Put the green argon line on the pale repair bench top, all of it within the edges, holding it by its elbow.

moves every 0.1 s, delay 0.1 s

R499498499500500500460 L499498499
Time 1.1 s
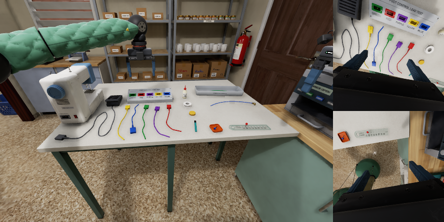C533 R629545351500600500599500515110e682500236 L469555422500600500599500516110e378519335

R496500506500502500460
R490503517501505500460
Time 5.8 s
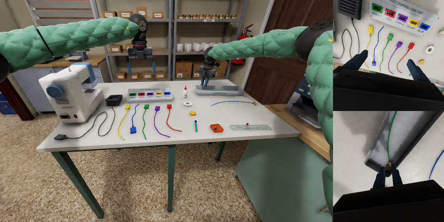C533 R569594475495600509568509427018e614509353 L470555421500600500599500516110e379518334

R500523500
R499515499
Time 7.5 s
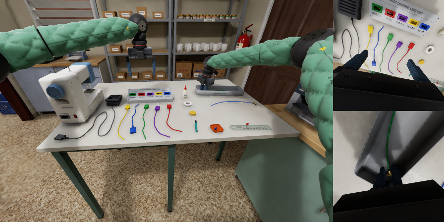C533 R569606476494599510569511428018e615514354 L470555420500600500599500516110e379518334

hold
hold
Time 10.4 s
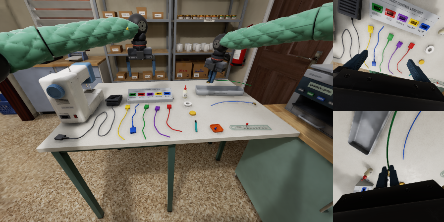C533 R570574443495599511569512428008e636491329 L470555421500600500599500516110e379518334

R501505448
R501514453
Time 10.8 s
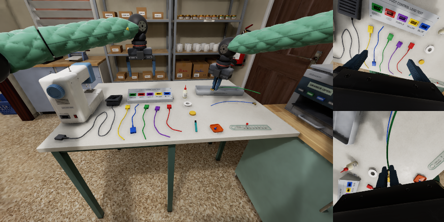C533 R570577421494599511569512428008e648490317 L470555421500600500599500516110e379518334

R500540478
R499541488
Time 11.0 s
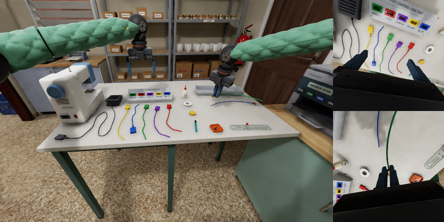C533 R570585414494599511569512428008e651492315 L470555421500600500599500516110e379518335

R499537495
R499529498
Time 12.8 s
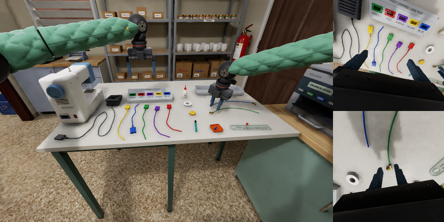C533 R570596411494599510569511428032e651495317 L470555421500600500599500516110e379518334

R500462499
R499477499
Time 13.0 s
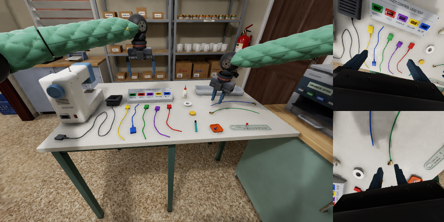C533 R570587411494599510569511428032e652492314 L470555421500600500599500516110e379518334

R499490499
hold
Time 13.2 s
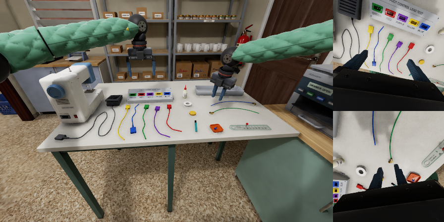C533 R570583411494599510569511428032e652490312 L470555421500600500599500516110e379518335

hold
hold
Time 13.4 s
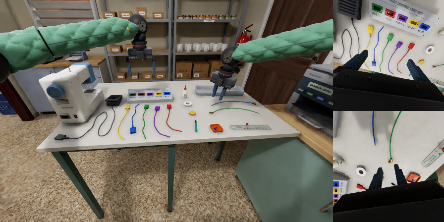C533 R570583411494599510569511428032e652490312 L470555421500600500599500516110e379518334

hold
hold
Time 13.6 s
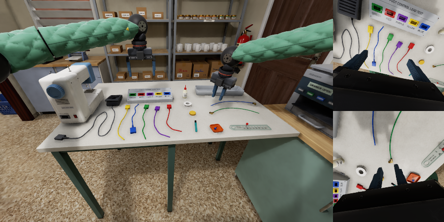C533 R570583411494599510569511428032e652490312 L470555421500600500599500516110e379518334

hold
hold
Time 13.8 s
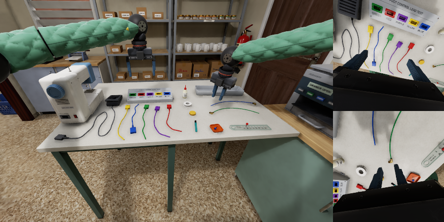C533 R570583411494599510569511428032e652490312 L470555421500600500599500516110e379518334

hold
hold
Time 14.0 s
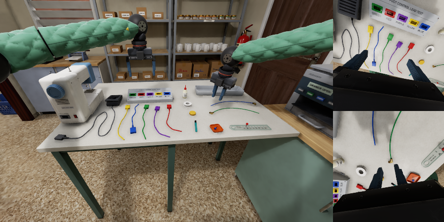C533 R570583411494599510569511428032e652490312 L470555421500600500599500516110e379518334

done
